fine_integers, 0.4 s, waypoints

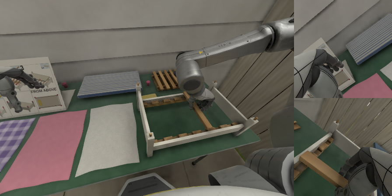R 402 -317 107, 0 0 -100, 4 -100 0, 19, tips 16 33 134, 25 68 136, 7 68 135, -11 67 132. L 492 353 232, 0 0 -100, -100 0 0, 104, tips 9 10 133, 25 -112 135, 6 -113 135, -11 -113 131. Base. Head -12 46. Camera 133 -16 507, 68 -14 -72, -21 -98 0
40184,-31657,10726,31368,587,12,1926,1562,3255,13386,2496,6807,13557,675,6795,13531,-1129,6700,13153,49197,35294,23219,22197,-22196,-10,10370,877,992,13309,2491,-11246,13485,650,-11257,13531,-1139,-11316,13132,0,0,0,-2084,8017

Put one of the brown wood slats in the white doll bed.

40055,-31387,9949,31419,772,80,421,1562,4853,12886,2370,5838,13220,643,6322,13323,-1121,6372,13084,49188,35309,23216,22201,-22200,-11,10370,877,992,13309,2491,-11246,13485,650,-11257,13531,-1139,-11316,13132,6,-4,1,-2072,8017
